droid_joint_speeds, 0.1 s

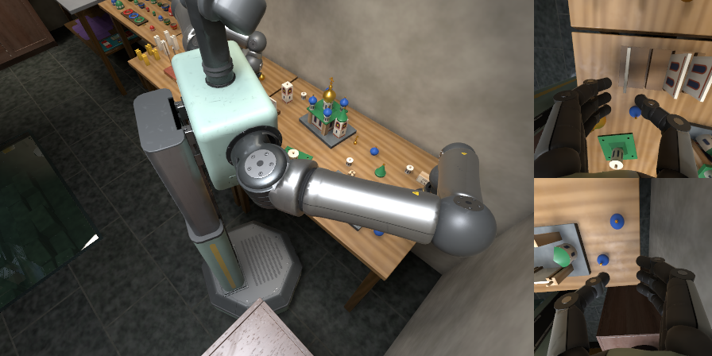R joints 105 49 -125 100 -65 6 -152, 523 -320 973, 1 0 -100, 36 -93 0, 39, tips 0 -29 145, 23 27 147, 0 28 147, -23 27 146. L joints 101 96 -128 139 -81 -19 -25, 216 417 938, -12 8 -99, 92 38 -8, 34, tips 0 27 144, 23 -25 147, 0 -25 147, -23 -25 147. Torso joints 836. Base. Camera -33 -574 1865, 16 54 -82, 93 -36 -5

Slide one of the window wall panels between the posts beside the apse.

[-0.02, -0.01, 0.00, -0.02, 0.02, -0.01, 0.00, 0.69, 0.000, 0.000, 0.000, 0.000, 0.000, 0.000, 0.000, 0.000, 0.000, 0.000, 0.000, 0.000, -0.58, 0.05, 0.25, -0.24, 0.40, -0.12, -0.38, 0.73, 0.000, 0.000, 0.000, 0.000, 0.000, 0.000, 0.000, 0.000, 0.000, 0.000, 0.000, 0.000, 0.010, 0.000, 0.000, 0.00]
